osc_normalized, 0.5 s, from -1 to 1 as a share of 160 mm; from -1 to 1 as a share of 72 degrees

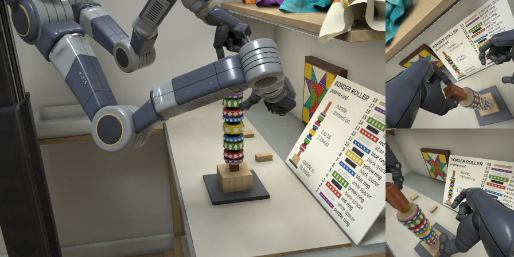R 538 -281 270, -24 67 -70, 94 34 0, 38, tips 15 10 114, 15 83 115, 6 43 74, -10 40 66, -22 39 59. L 499 -188 352, 0 0 -100, -99 -15 0, 10, tips 15 -28 124, 16 -63 125, 6 -44 65, -10 -41 58, -21 -40 52. Base. Camera 290 -1111 544, 10 93 -35, 99 -13 -5

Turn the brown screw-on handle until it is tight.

[0.000, 0.000, 0.000, 0.000, 0.000, 0.000, 0.21, 0.000, 0.000, 0.000, 0.000, 0.000, 0.000, 0.000, 0.000, 0.000, 0.000, 0.000, 0.000, 0.000, 0.000, 0.000, -0.002, -0.002, -0.002, -0.003, -0.001, -0.788, 1.00, 0.000, 0.000, 0.000, 0.000, 0.000, 0.000, 0.000, -0.007, -0.013, 0.001, -0.006, -0.008, -0.003, -0.004, -0.007, 0.000, 0.000, 0.000]
